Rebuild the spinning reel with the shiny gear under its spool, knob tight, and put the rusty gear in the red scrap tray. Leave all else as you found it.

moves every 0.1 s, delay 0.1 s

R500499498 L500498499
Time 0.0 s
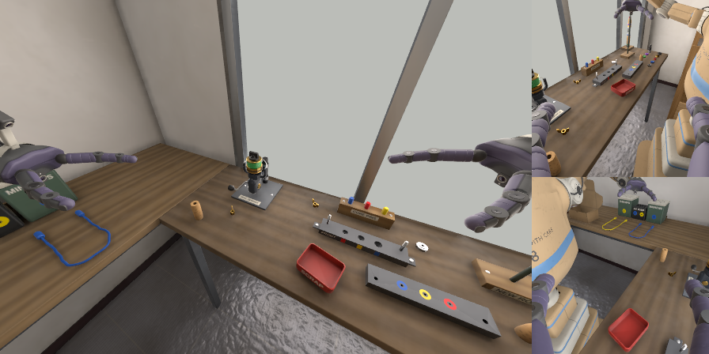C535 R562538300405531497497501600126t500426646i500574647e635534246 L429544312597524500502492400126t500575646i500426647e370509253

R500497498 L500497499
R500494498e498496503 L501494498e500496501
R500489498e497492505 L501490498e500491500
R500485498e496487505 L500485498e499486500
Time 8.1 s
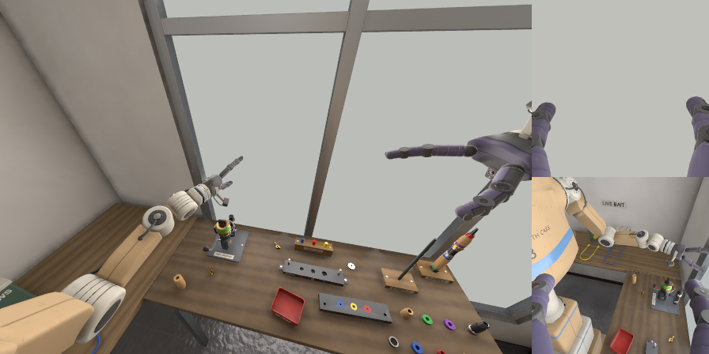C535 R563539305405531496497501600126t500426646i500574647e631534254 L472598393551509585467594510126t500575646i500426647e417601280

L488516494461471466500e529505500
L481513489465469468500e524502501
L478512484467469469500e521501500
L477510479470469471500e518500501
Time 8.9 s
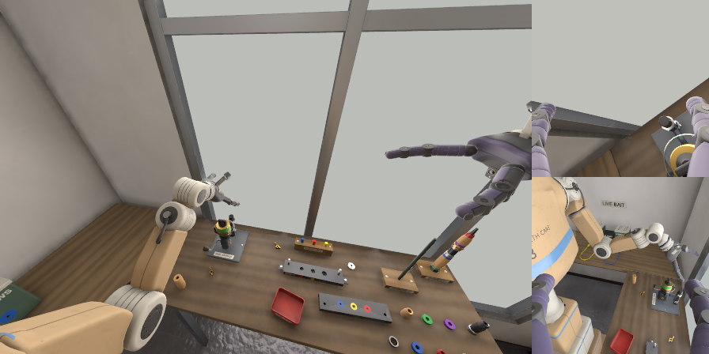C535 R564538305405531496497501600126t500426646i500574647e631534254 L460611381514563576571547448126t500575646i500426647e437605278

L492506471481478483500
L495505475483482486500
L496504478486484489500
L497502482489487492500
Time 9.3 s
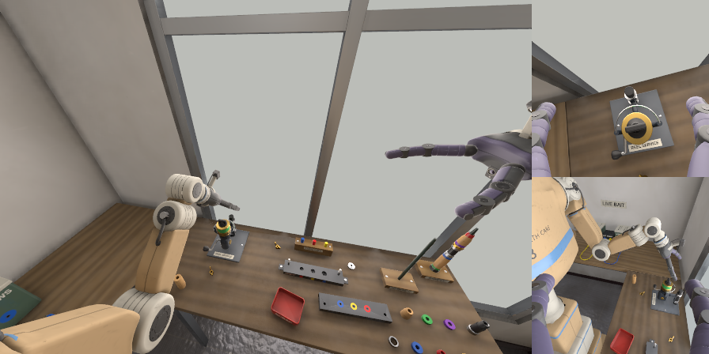C535 R563538305405531496497501600126t500426646i500574647e631534254 L458615370511579561593513466126t500575646i500426647e441605277

L498501486492491494500
L499500491495495496500
L499499495
L499499498499499500500
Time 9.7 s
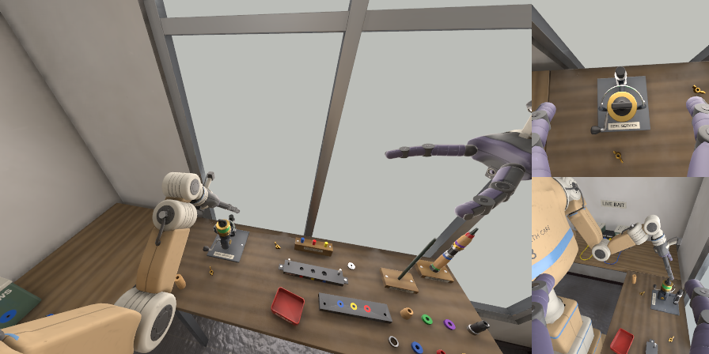C535 R563538305405531496497501600126t500426646i500574647e631534254 L457616364511584552598500478126t500575646i500426647e441605278

hold
hold
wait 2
L498498499
L498497499
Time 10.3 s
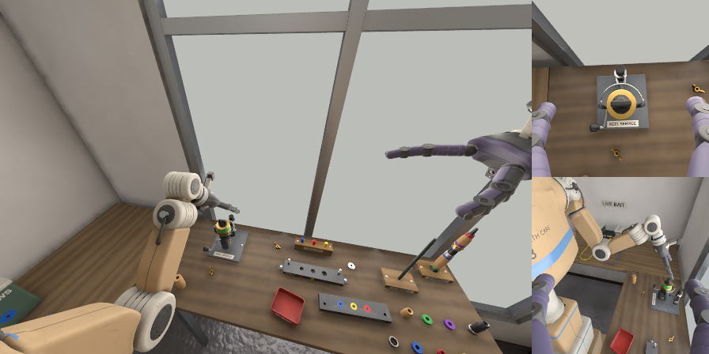C535 R564538305405531496497501600126t500426646i500574647e631534254 L457616363511585552598500479126t500575646i500426647e441605278

hold
hold
hold
L499502500496500500500t500492500i500508500
L499506501492500501500t500488500i500512500
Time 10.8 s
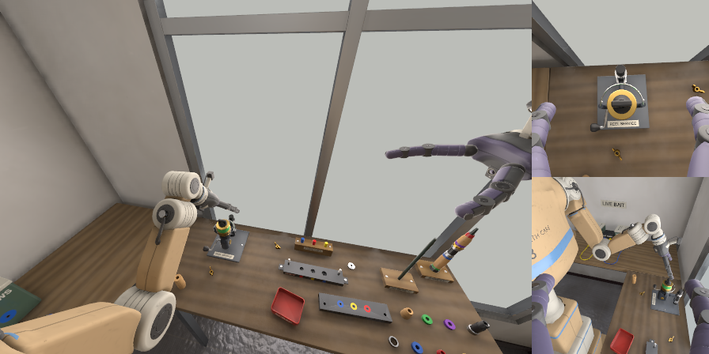C535 R564538305405531496497501600126t500426646i500574647e631534254 L457616363511585551598500479126t500574646i500426647e441605278

L500510503488500502500t500489500i500511500
L500512504485500503500t500491500i500511500
L500513505483500504500t500493500i500511500
L500514505482500504500i500511500
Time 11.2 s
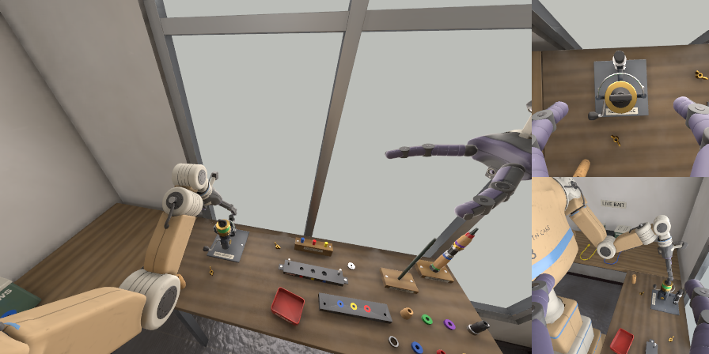C535 R563538305405531497497501600126t500426646i500574647e631534254 L457621365507595531598500479100t500559646i500443647e442598287

L500514504482500503500t500495500i500511500
L500515504483500503500t500494500i500511500
L500518504485500503500t500493500i500511500
L499521503487500503500t500492500i500511500
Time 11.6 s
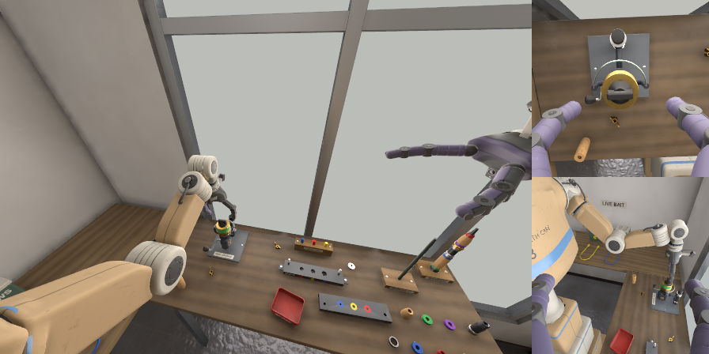C535 R563538304405531497497501600126t500426646i500574647e631534254 L458628366503599510598499479083t500553646i500454647e444591295

L499523501492500502500t500492500i500512500
L499521499t500492500i500511500
L499512498t500492500i500505500
L499503498t500492500i500505500
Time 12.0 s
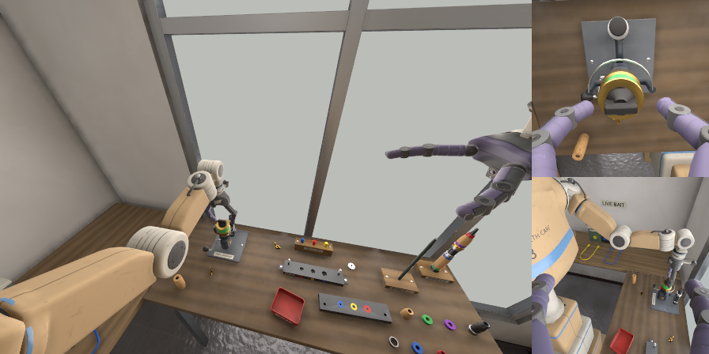C535 R564538304405531497497501600126t500426646i500574647e631534253 L458637367500600500598500480058t500542646i500467647e445585300

L499499498t500489500
L499499498t500496499i500509498
Lt500498500i500503500
Lt500495500i500505500
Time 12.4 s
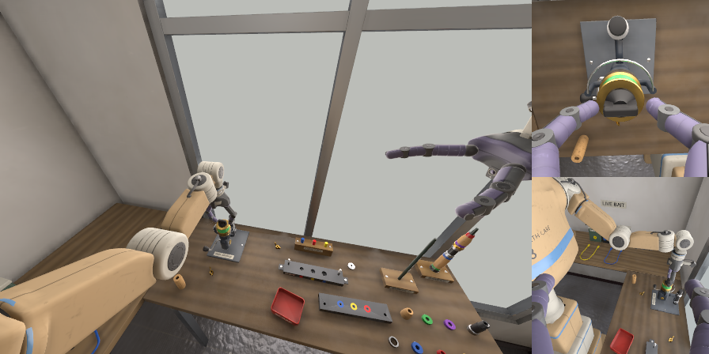C535 R564538304405531496497501600126t500426646i500574647e631534254 L458637367500600500598500480045t500534646i500472646e445585299

Lt500495500i500504500
Lt500495500i500505500
Lt500494500i500505500
Li500500501
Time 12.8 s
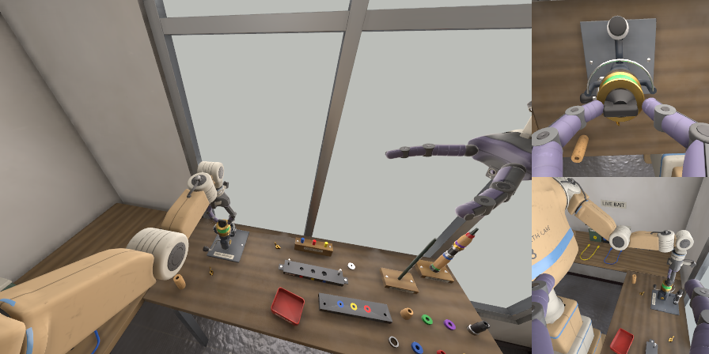C535 R563538304405531496497501600126t500426646i500574647e631534254 L458637367500600500598500480037t500530646i500476647e445585299

Lt500495500i500499500
Lt500494500
Lt500497500
Lt500487495i500521492
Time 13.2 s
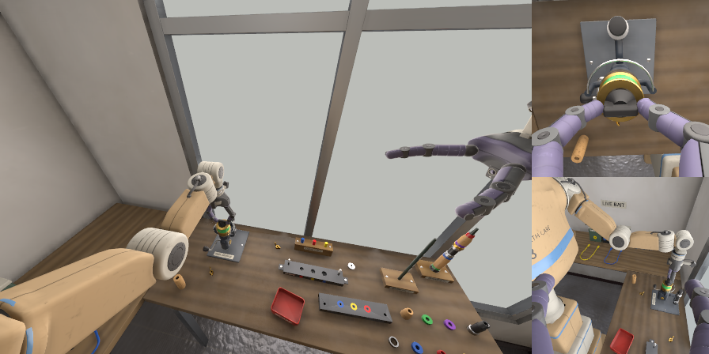C535 R563538304405531496497501600126t500426646i500574647e631534254 L458637367500600500598500480032t500524647i500475647e445585299

Lt500473487i500541479
Lt500463479i500552465
hold
L499498498500498500500t500464479i500550466
L499498498500494500500
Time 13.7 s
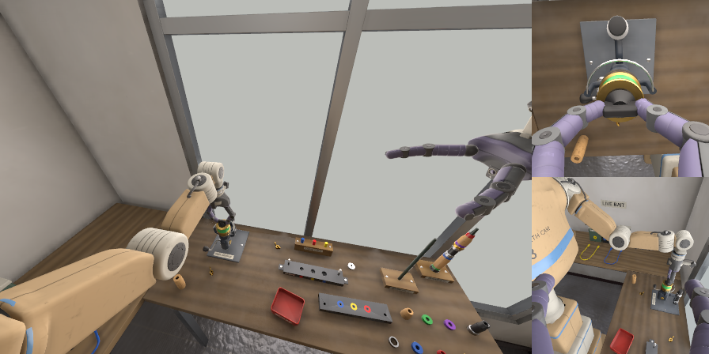C535 R563538304405531496497501600126t500426646i500574647e631534253 L458637367500600500598500480027t500522645i500478646e445585299

L498498498500484500500
L498498498500473500500
L498498498500465500500
L499498498500462500500
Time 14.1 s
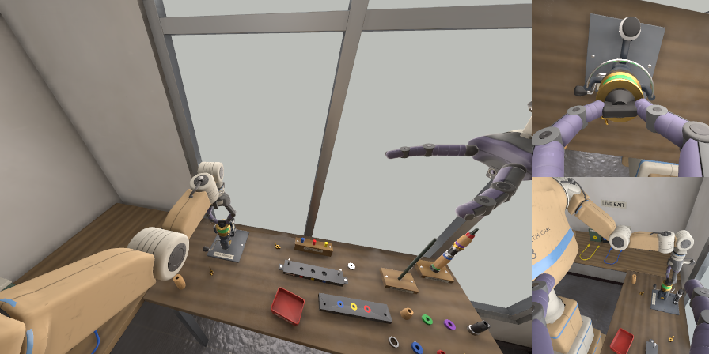C535 R563538304405531496497501600126t500426646i500574647e631534253 L458638367500600500599500514027t500521645i500478646e445585299

L499498498500462500500
L499498498500463500500
L499498498500475500500
hold
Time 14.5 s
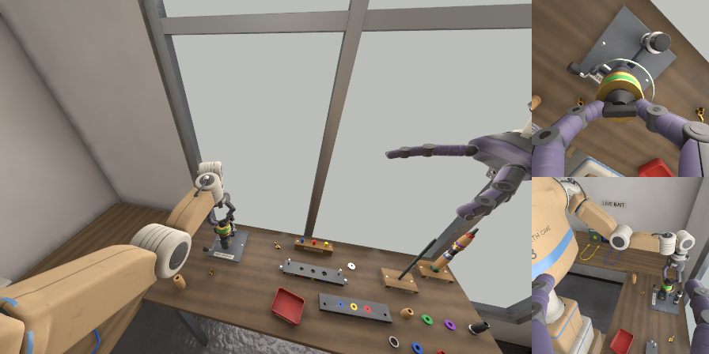C535 R564538304405531496497501600126t500426646i500574647e631534253 L458638367500600500583500556027t500521645i500478646e447583300

hold
hold
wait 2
L500497497
hold
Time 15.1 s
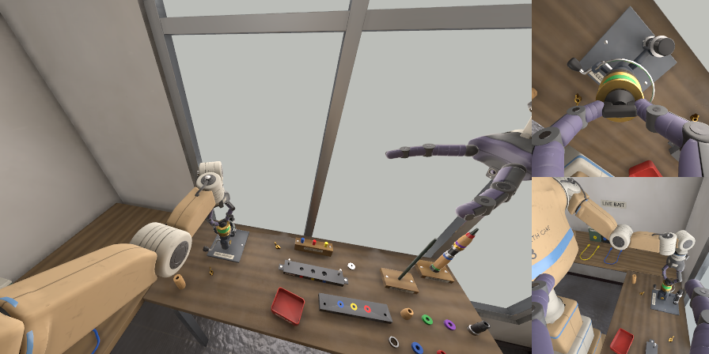C535 R564538304405531496497501600126t500426646i500574647e631534253 L458637367500600500581500559027t500521645i500478646e447583300

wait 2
Lt500470485i500546473
L500496497t500486495i500522492
Lt500501500i500500501
L500495496t500503500i500498500
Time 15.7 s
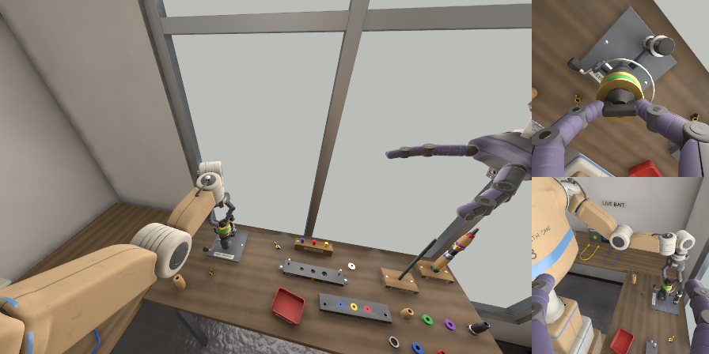C535 R564538304405531496497501600126t500426646i500574647e631534253 L458637366500600500581500559028t500522645i500478646e447583300

L502494489498499500500t500504500i500496500
L503495483495500501500t500506500i500495499
L498497484494503501500t500506500i500495500
L491498491496505500500t500504500
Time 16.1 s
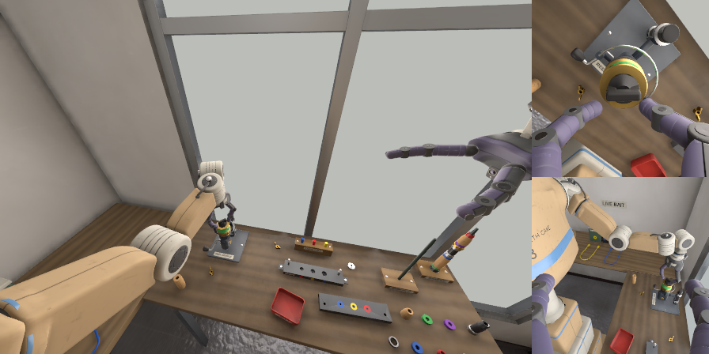C535 R564538304405531497497501600126t500426646i500574647e631534254 L459636362499600495582504558040t500529646i500472646e446585300

L489499502500506499500t500501500
L490499511504507499500
L490499513505507499500
L487499512504507499500t500500501
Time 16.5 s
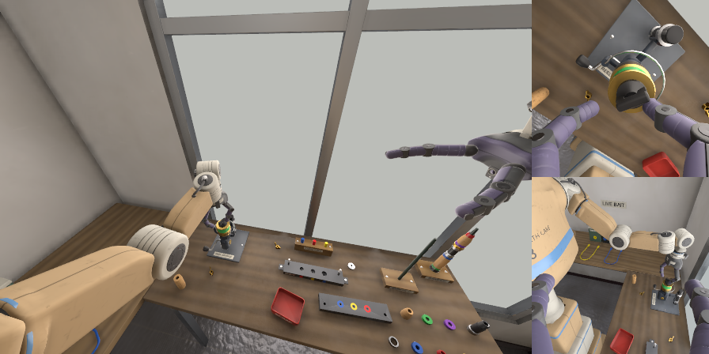C535 R563538304405531496497501600126t500426646i500574647e631534254 L455636365499600497586502551043t500530646i500471646e445584300

L483499507502507499500
L481498502500506499500
L482498496498506500500t500497500
L485498492497507501500
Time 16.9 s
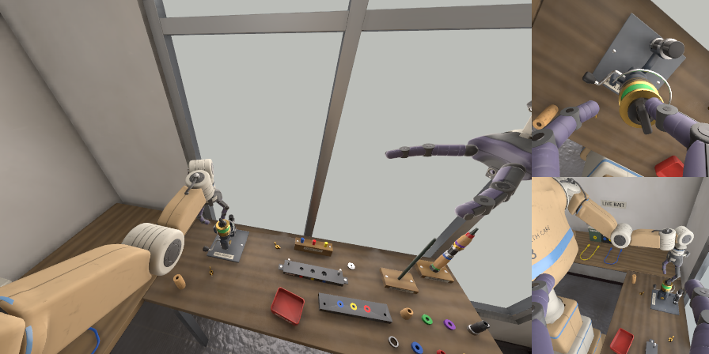C535 R563538304405531497497501600126t500426646i500574647e630534254 L449636367501600499591500543046t500533647i500471646e442583301

L490498487496507501500t500495499
L494498484495507501500
L501498484495506501500
L507498486495507500500t500498499
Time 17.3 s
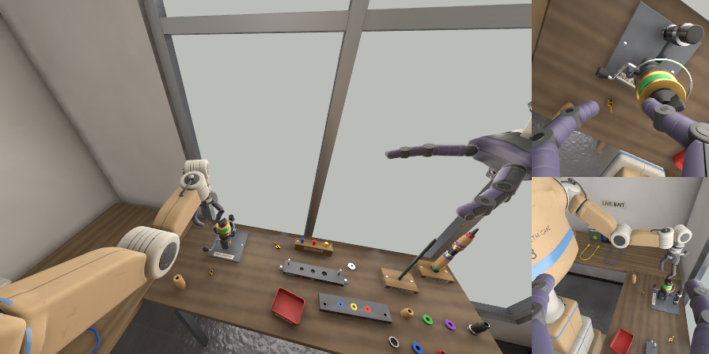C535 R564538304405531496497501600126t500426646i500574647e631534253 L446636363499600493594504533041t500529646i500471646e440585300

L512499490497507500500
L515499495500507499500t500501500
L516499501502507499500t500503501
L514499506504507498500t500504501
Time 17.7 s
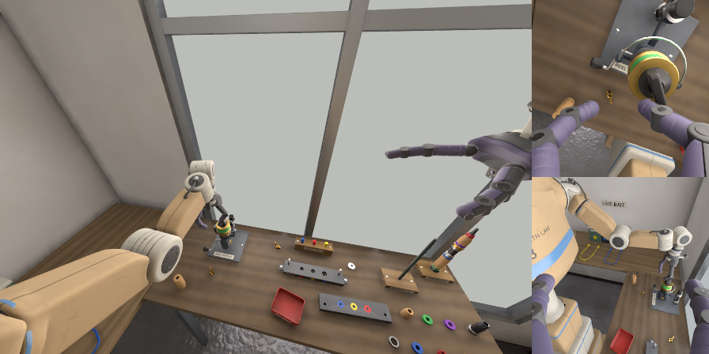C535 R564538304405531496497501600126t500426646i500574647e631534254 L451636360498600491597504524038t500525645i500471646e442586299

L510499511505507498500t500506501
L505499514506507498500t500506501
L499499516507507498500t500506501
L494499515507506499500
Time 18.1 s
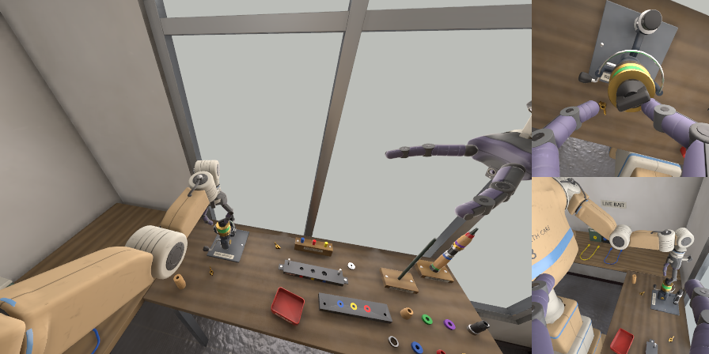C535 R564538305405531497497501600126t500426646i500574647e631534254 L455636366500600497599500514043t500530646i500471646e444584300

L488499511505506499500
L484498508503507499500t500499500
L482498503501507500500
L482498498499506501500t500496500
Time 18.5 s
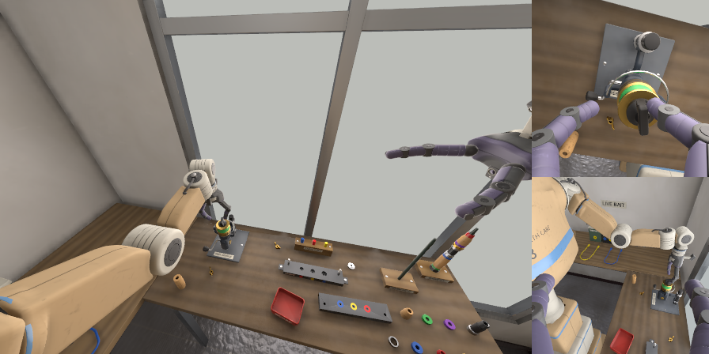C535 R563538304405531497497501600126t500426646i500574647e631534254 L451636371501600503600498504047t500535647i500471646e443584301

L486499492497506501500t500495499
L489499488495507501500t500494499
L494499485494507501500t500494499
L499498483494507501500t500495499
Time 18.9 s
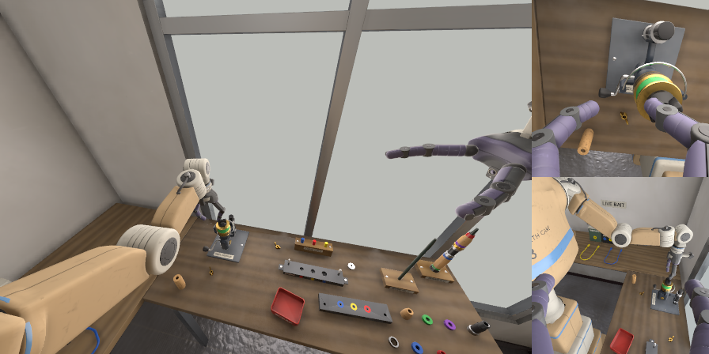C535 R563538304405531496497501600126t500426646i500574647e631534253 L446636368500600499600500495043t500530646i500471646e440584301

L506499485496507500500t500498500
L512499488498507500500t500501500
L515499494499507500500
L516499499501507500500t500504501
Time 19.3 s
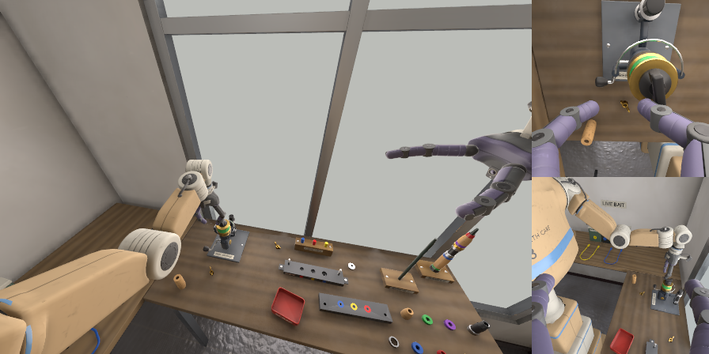C535 R564538304405531496497501600126t500426646i500574647e631534253 L449636363499600494599500486038t500525645i500471646e441586300

L515499505504507499500t500505501
L513498509505507498500t500506502
L507498514506507498500t500506501
L502498516507507498500t500505501
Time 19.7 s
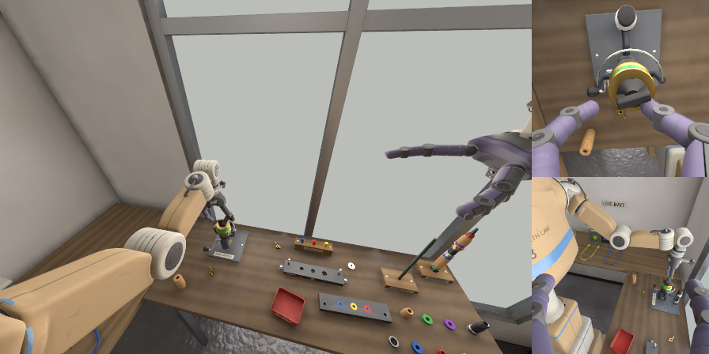C535 R564538305405531497497501600126t500426646i500574647e631534254 L455636368500600500597499474043t500530646i500471646e444584300

L496498515507507499500
L491498513506507499500
L486498509504506499500t500498500
L483498504501506500500t500497499
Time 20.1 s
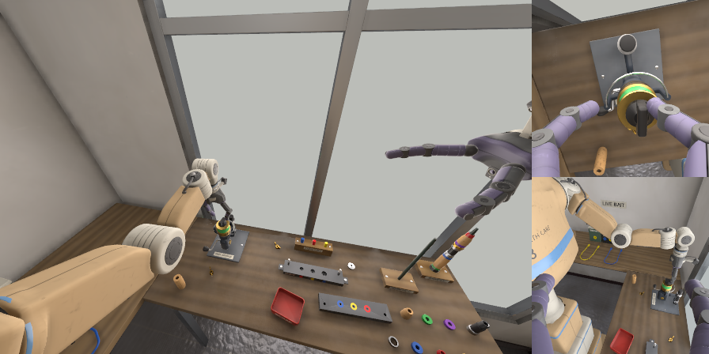C535 R563538304405531496497501600126t500426646i500574647e631534254 L452635373502600507594500465048t500535647i500471646e442583301

L482498499499507501500t500495499
L484499494497507501500t500494499
L488499488496507501500t500494499
L493499484495507501500t500495499
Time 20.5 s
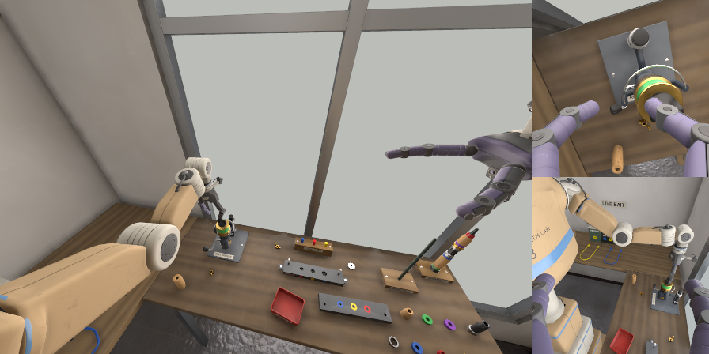C535 R563538304405531496497501600126t500426646i500574647e631534253 L447635372502600504590500456042t500530646i500471646e440583301

L500499483495507501500
L506499485495507501500
L512500488497507501500t500502501
L515499492499507501500t500504501
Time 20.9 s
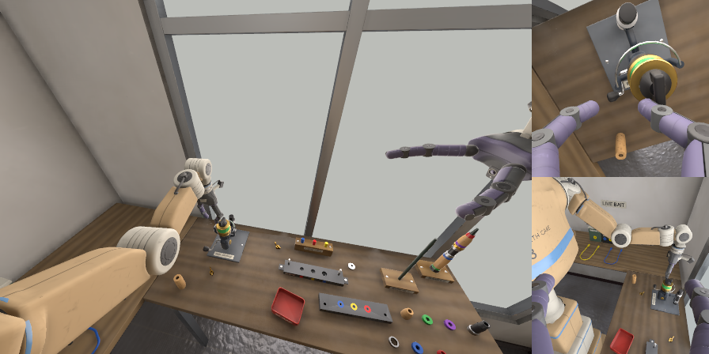C535 R564538304405531497497501600126t500426646i500574647e631534253 L448635367500600498586499449038t500525645i500471646e440584301

L516499498501507500500t500505501
L516498503503507499500t500506501
L514498509505507498500t500505501
L510497513506506498500t500504501
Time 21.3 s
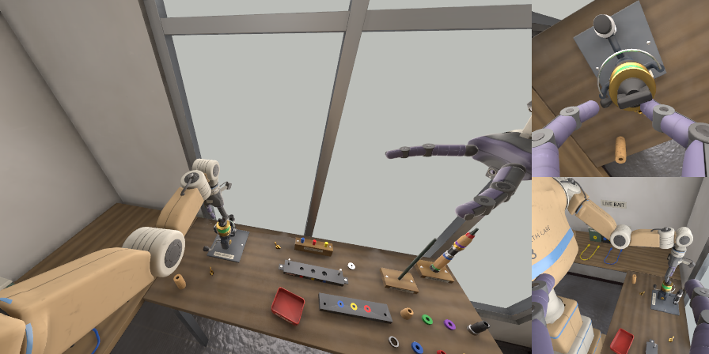C535 R564538304405531496497501600126t500426646i500574647e631534254 L455636368500600500580500440042t500529646i500471646e443585300

L504497515507506499500
R498499498 L498497515507507499500e494491507
L491498512506507499500
L487498509504506499500t500498499
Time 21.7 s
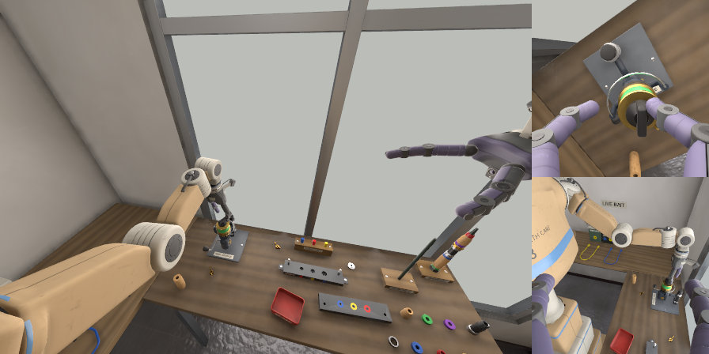C535 R564538304405531497497501600126t500426646i500574647e630534254 L456635374502600509574504433047t500534647i500471646e443582302

L484498504501506500500t500496499
L484498500499507501500t500495499
L485498494498507501500t500494499
L487499489496507501500
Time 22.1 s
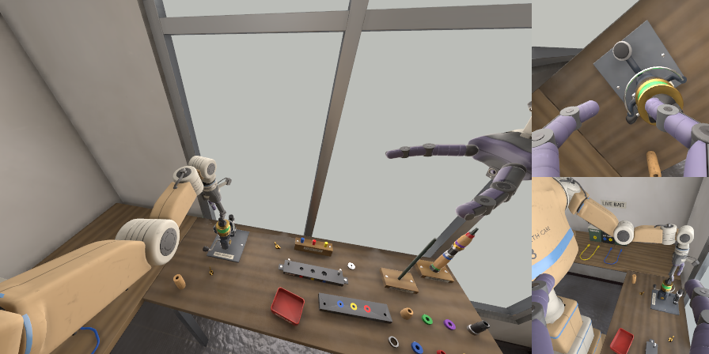C535 R564538304405531496497501600126t500426646i500574647e631534253 L451635376503599510567505426044t500532646i500471646e440580303

L492500484495507502500t500497500
L498500483495507502500
L506500484495507501500t500502501
L510500486496507501500t500504501
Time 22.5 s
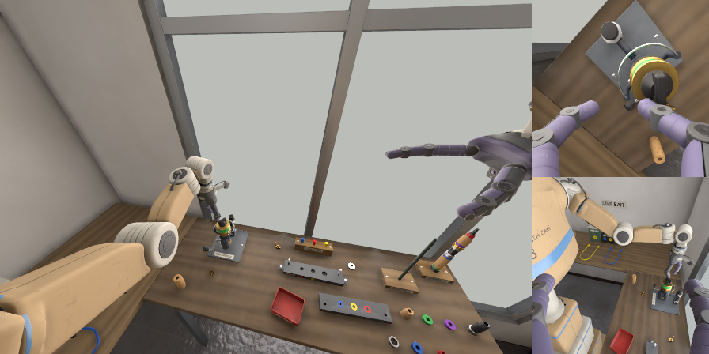C535 R564538304405531496497501600126t500426646i500574647e631534253 L449635371501600503560502420038t500525645i500471646e439582302

L511499491498507501500t500505501
L510499493499507500500t500506501
L508498493499507500500t500506501
L506499490498507500500t500505501
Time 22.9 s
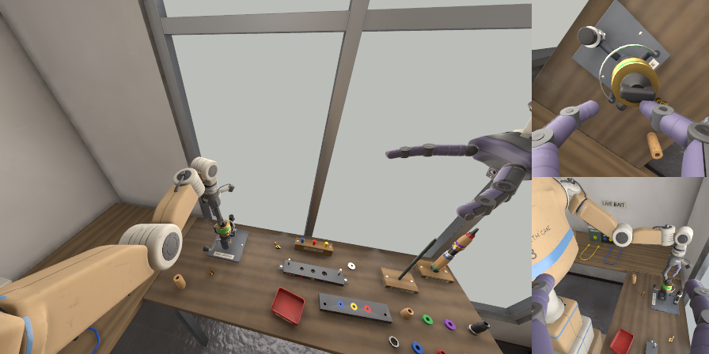C535 R564538304405531496497501600126t500426646i500574647e631534253 L453635368501600500552500414041t500528646i500471646e442583302

L509501493t500504500
L513502497500501500500t500501500
L510501499501500500500t500498499
L503499499
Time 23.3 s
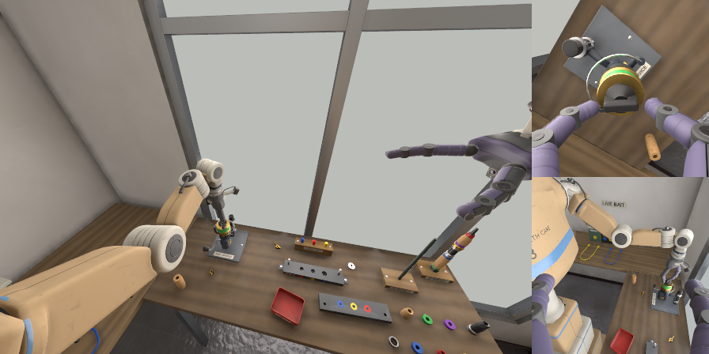C535 R564538304405531496497501600126t500426646i500574647e631534254 L458636366500600499547499412045t500533646i500471646e444583301

Lt500498500
hold
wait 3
L498499499
hold
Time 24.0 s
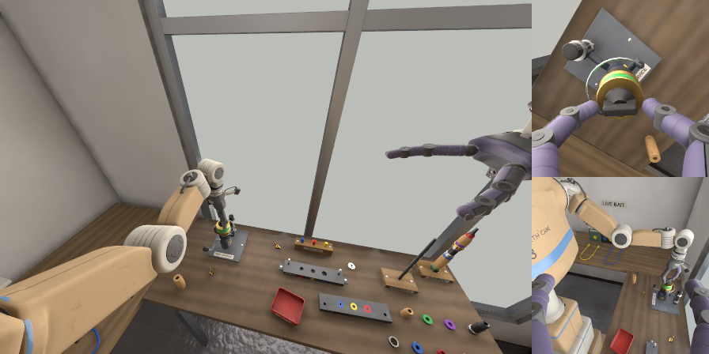C535 R564538304405531496497501600126t500426646i500574647e631534253 L458636367500600499547499412043t500530646i500471646e444583301

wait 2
Lt500495500i500505500
hold
Lt500495500
Lt500495500i500505500
